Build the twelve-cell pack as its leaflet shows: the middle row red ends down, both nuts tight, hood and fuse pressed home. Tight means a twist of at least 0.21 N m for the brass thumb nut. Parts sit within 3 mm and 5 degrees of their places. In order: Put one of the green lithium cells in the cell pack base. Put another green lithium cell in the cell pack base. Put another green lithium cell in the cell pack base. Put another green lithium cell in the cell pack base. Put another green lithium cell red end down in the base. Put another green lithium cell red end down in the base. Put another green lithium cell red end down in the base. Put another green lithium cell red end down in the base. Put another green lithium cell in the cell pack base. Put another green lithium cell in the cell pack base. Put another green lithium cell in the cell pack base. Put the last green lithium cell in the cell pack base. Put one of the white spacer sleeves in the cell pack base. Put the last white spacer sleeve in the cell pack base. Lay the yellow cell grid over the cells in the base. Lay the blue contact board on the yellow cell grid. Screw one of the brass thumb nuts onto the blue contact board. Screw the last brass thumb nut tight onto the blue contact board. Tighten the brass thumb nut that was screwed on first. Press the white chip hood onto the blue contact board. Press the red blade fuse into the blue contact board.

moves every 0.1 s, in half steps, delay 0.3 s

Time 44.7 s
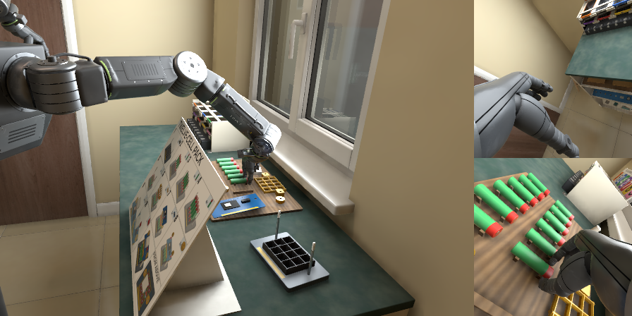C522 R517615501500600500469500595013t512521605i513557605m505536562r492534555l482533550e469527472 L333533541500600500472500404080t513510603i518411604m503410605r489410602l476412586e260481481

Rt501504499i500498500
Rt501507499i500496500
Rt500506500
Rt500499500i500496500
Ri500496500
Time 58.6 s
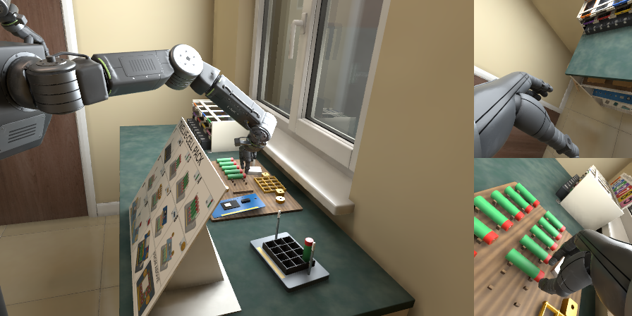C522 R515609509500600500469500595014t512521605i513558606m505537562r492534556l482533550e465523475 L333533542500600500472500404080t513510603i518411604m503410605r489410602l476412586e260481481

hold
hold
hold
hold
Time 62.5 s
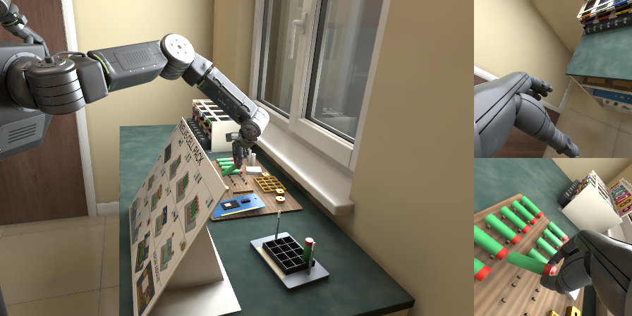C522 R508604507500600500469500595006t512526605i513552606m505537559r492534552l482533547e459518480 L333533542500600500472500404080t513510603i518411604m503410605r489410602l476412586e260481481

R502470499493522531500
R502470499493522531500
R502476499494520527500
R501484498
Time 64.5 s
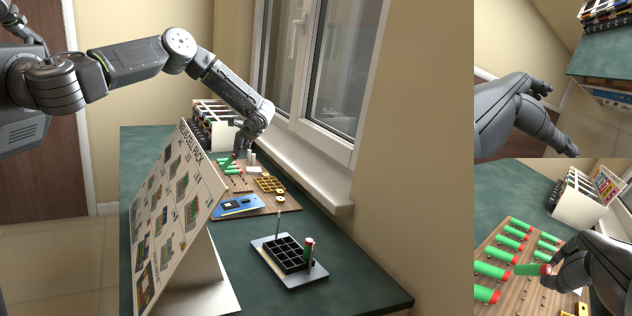C522 R507595505478597497488500599006t513526605i513552606m505537558r491534552l482533547e461513477 L333533542500600500472500404080t513510603i518411604m503410605r489410602l476412586e260481481

R541452379499524473500
R542462373497524472500
R545470369497524472500
R546474368497524474500
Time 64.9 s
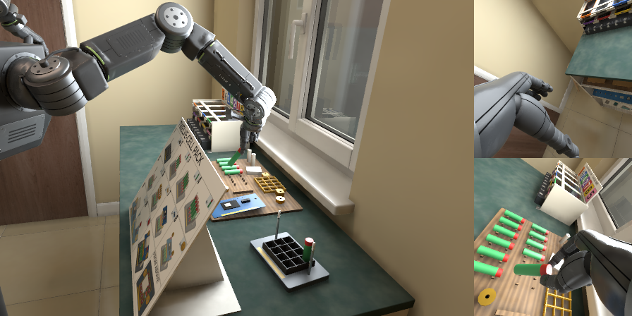C522 R512585491491600500499499600005t513526605i513552606m506537556r491535550l482534545e460499472 L333533541500600500472500404080t513510603i518411604m503410605r489410602l476412586e260481481

R546478368497524474500e521476456
R547480366495522474500e524480453
R546484368495522474500
R546488368493522475500
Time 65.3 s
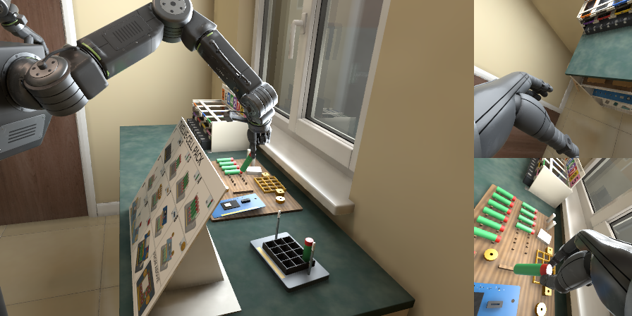C522 R520580471505600500512499599005t513526605i513552606m506537555r491535549l482534545e462493466 L333533542500600500472500404080t513510603i518411604m503410605r489410602l476412586e260481481

R546492368493522475500
R545496369493522475500
R545498369493522475500e538512446
R545500369493522475500e537514444
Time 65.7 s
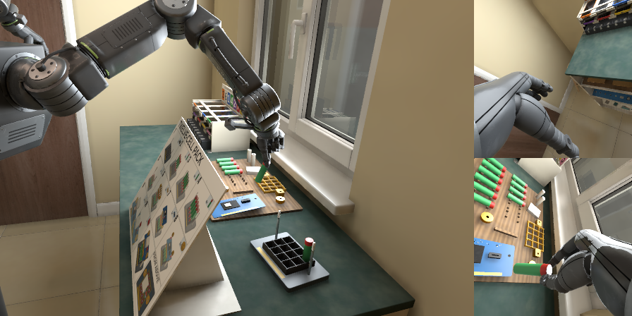C522 R528578450519598496524499597005t513526605i513552606m506537555r491535549l482534545e466490458 L333533541500600500472500404080t513510603i518411604m503410605r489410602l476412586e260481481

R545500369493520475500e539524451
R544502375492520477500e537532457
R542502383490520476500
R536504396491520479500
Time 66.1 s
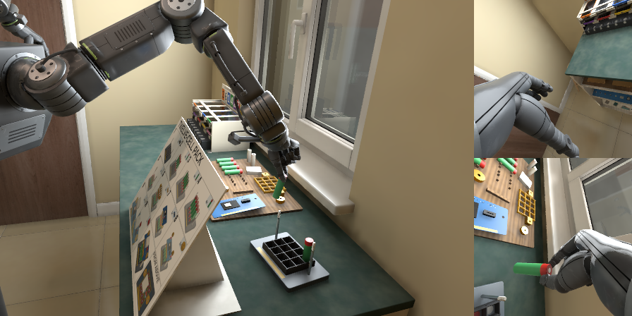C522 R535577432530595491534498594005t513526605i513552606m506537555r491535549l482534545e472492450 L333533542500600500472500404080t513510603i518411604m503410605r489410602l476412586e260481481

R530502415491516481500
R518500443494512486500
hold
R501498488
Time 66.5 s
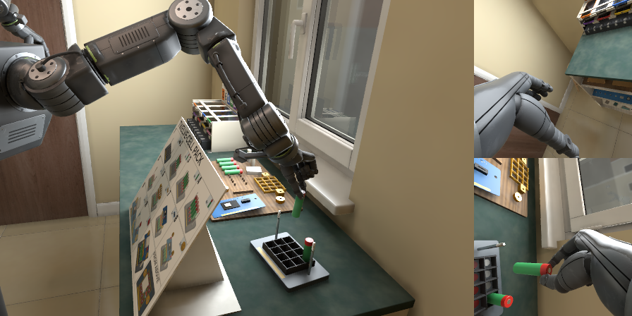C522 R543578411540590482545497589005t513526605i513552606m506537555r491535549l482534545e478497443 L333533542500600500472500404080t513510603i518411604m503410605r489410602l476412586e260481481

R499498496
hold
hold
R498524499496500499500t500509498l500500499
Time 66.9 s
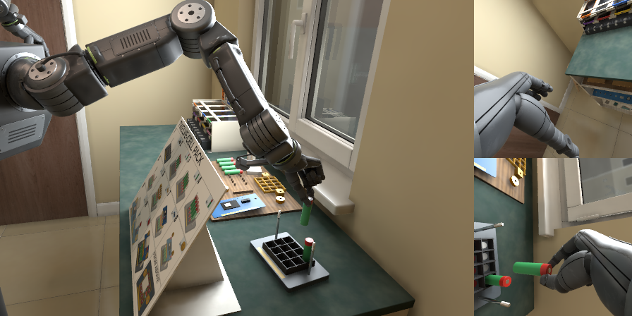C522 R545578405544587478548497588005t513526605i513552606m506537555r491535549l482534545e479499440 L333533542500600500472500404080t513510603i518411604m503410605r489410602l476412586e260481482

R498552499492500500500
R498576499e518534487
R498586499
R498580499e519544485
R498566499e517552499
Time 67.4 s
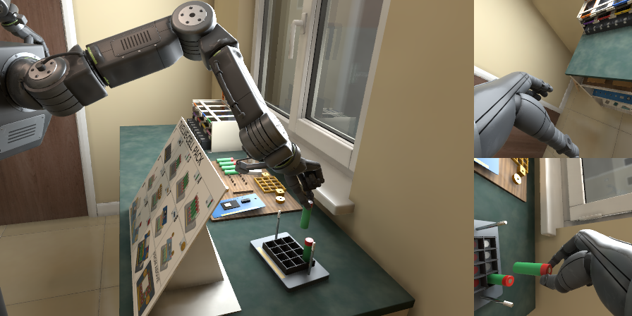C522 R545581405544587477548499588005t513526605i513552606m506537555r491535549l482534544e480500440 L333533541500600500472500404080t513510603i518411604m503410605r489410602l476412586e260481481

R496554499e512550510
R496542499e508546515
R496528499e506534510
R498514499
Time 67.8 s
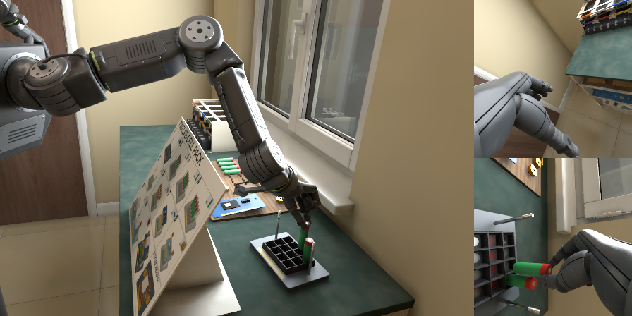C522 R546595405544586475548501588005t512526605i513552606m506537555r491535549l482534544e483507438 L333533541500600500472500404080t513510603i518411604m503410605r489410602l476412586e260481481

hold
hold
hold
R497498497t500507498i501493498
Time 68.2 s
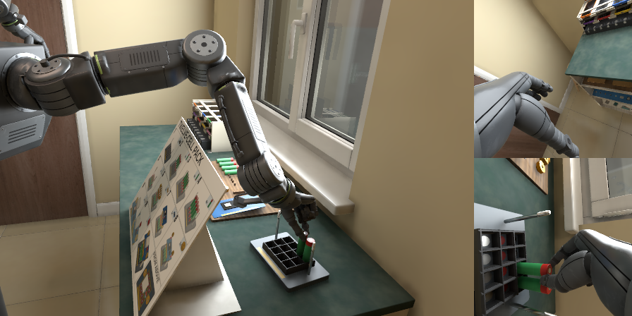C522 R546600405544586475548501588005t512526605i513552606m506537555r491535549l482534544e485514440 L333533542500600500472500404080t513510603i518411604m503410605r489410602l476412586e260481481

Rt500502499i500498499e499508510
Rt500499500i500501500
Rt500499500i500501500
Rt500498500i500502500
Rt500498500i500502500
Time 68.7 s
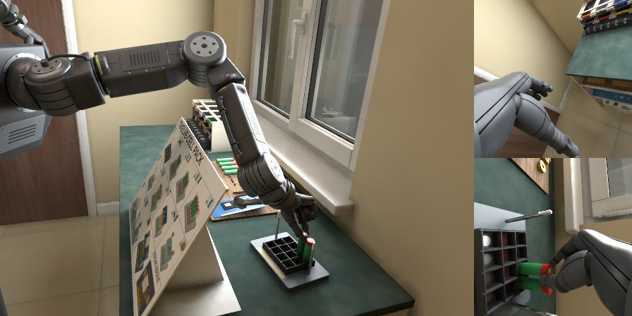C522 R545601405544586475548501588006t512526605i513552606m506537555r491535549l482534544e485514440 L333533542500600500472500404080t513510603i518411604m503410605r489410602l476412586e260481481

Rt500494500i500505500m500500501r500500501l500500501
Rt501496500i500504500m500501503r500499503l500499503
Ri500502500r500499504
Rt500500499m500501503r500499504l500500503
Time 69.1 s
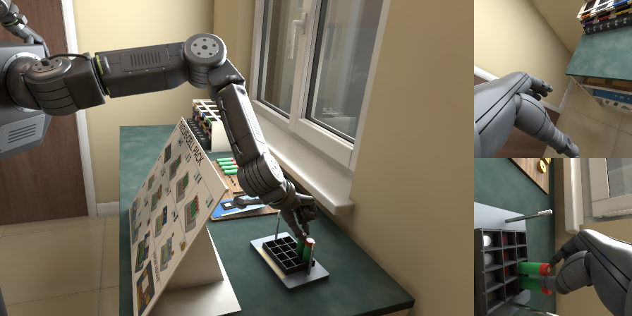C522 R545601405544586475548501588009t512524605i513554606m506537555r491535549l482534544e485515441 L333533542500600500472500404080t513510603i518411604m503410605r489410602l476412586e260481482

R499494498
R498466499m500500502r500500502
R495436503l500500501
R483418524501494502500r500500501
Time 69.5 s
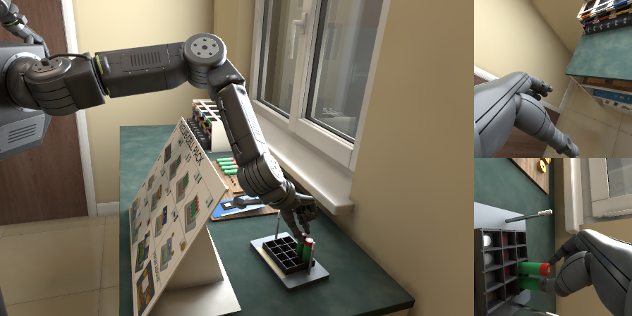C522 R545601405544586475548501588015t513520605i513558606m506538558r492534552l482533547e485515441 L333533542500600500472500404080t513510603i518411604m503410605r489410602l476412586e260481482

R469416549502488507500m500500501
R452438580505480512500l501500501e463452558
R441464604508474517500e458454559
R434488616507470519500m500499501e460452547
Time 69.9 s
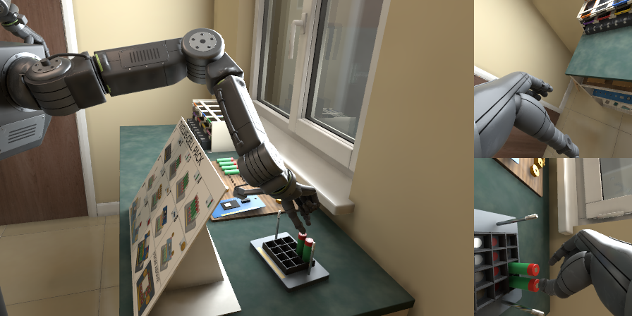C522 R545595405544586475548501588015t513520604i513558606m506538560r492534555l481534549e483512444 L333533541500600500472500404080t513510603i518411604m503410605r489410602l476412586e260481482

R431500624509466521500l500499500e460452539
R435510627506466523500e460460537
R436516629506464523500m499500501
R439524633506464524500
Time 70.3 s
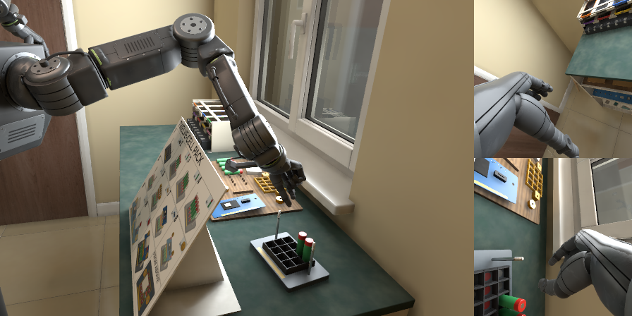C522 R537586421540590483537501593015t513520604i513558606m506537561r492534555l482534550e477504453 L333533542500600500472500404080t513510603i518411604m503410605r489410602l476412586e260481482

R441528633506464524500
R440532631503462526500
R435534627503462526500e473512544
R430536623501460527500e473514542
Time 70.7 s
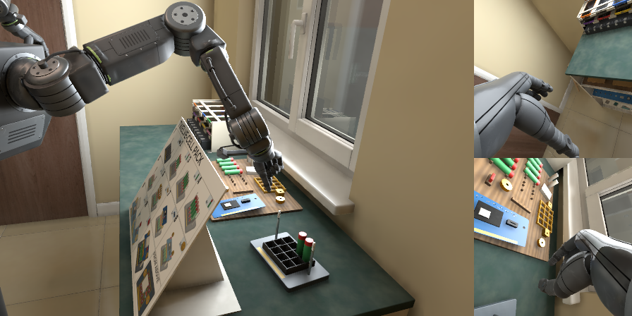C522 R527588442532595493518501598015t513520604i513558606m505537562r492534555l482533550e470499460 L333533541500600500472500404080t513510603i518411604m503410605r489410602l476412586e260481481

R424534620501458527500
R422536615498458529500
R421536611499460527500
R425540603498466522500
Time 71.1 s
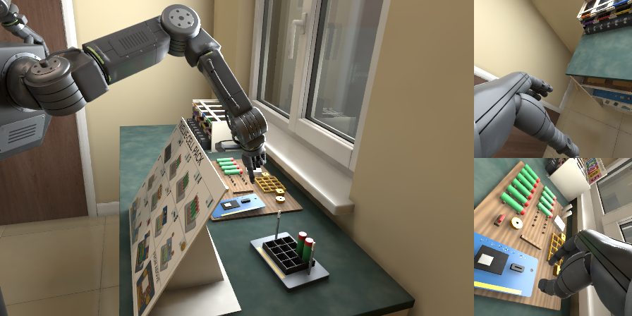C522 R518593460521598498500502600015t513520604i513558606m505537562r492534555l482533550e466501468 L333533542500600500472500404080t513510603i518411604m503410605r489410602l476412586e260481481

R431546595499474518500
R444548582499484512500
R456546567
R471532544
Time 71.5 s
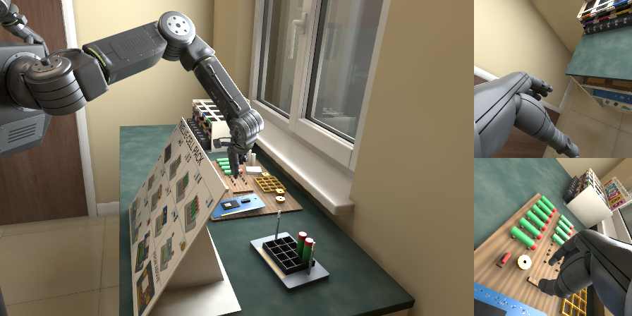C522 R506599479506600500478501598015t513520604i513558606m505537562r492534555l482533550e461505475 L333533542500600500472500404080t513510603i518411604m503410605r489410602l476412586e260481481

hold
hold
hold
hold
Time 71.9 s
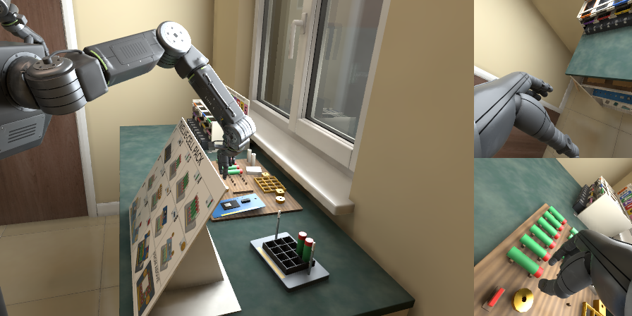C522 R497607492500600499469501595015t513520604i513558606m505537562r492534555l482533550e457510480 L333533542500600500472500404080t513510603i518411604m503410605r489410602l476412586e260481481

hold
R501514498
R501526498
R501536498501502498500
R499534498
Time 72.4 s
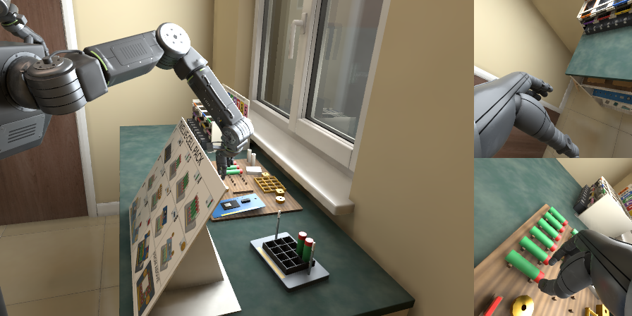C522 R495608494499600499469500595015t513520604i513558606m505537562r492534555l482533550e456511481 L333533542500600500472500404080t513510603i518411604m503410605r489410602l476412586e260481481

R499524498
hold
hold
Ri499501500
